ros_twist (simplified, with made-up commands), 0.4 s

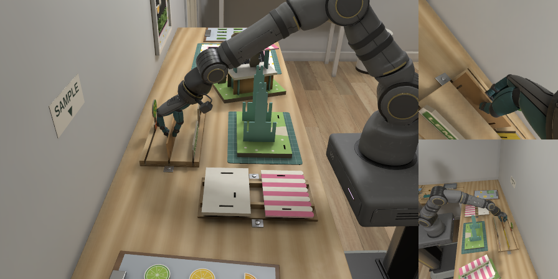R 610 -45 872, 0 -9 -100, 100 -6 1, 0, tips 13 33 104, 18 45 105, 3 46 105. Base. Camera 516 774 1385, 0 -84 -55, -100 1 -1

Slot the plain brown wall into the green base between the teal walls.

twist: {linear: {x: 0.000, y: 0.000, z: 0.023}, angular: {x: 0.00, y: 0.00, z: 0.00}}
gripper: {position: 0.000}
thumb: {thumb_x: 0.000, thumb_y: 0.000, thumb_z: 0.000}
index: {index_x: 0.000, index_y: 0.000, index_z: 0.000}
middle: {middle_x: 0.000, middle_y: 0.000, middle_z: 0.000}
cmd_vel: {linear: {x: 0.000, y: 0.000}, angular: {z: 0.000}}
